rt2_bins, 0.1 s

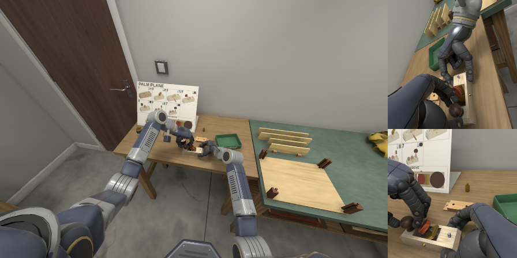R 570 22 23, 6 67 -74, 100 -8 1, 32, tips 15 23 124, 24 70 125, 7 70 125, -10 43 56, -22 42 51. L 573 108 60, 0 1 -100, -34 94 1, 24, tips 15 -28 124, 24 -67 125, 6 -67 125, -10 -42 56, -22 -42 51. Base. Head 6 43. Camera 116 10 625, 73 8 -68, 11 -99 0

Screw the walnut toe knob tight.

0 128 128 128 128 128 128 210 128 128 128 128 128 128 128 128 128 128 128 128 128 128 128 128 128 128 127 128 170 185 128 129 128 128 128 128 128 128 128 128 128 130 127 127 129 128 128 128 128 128
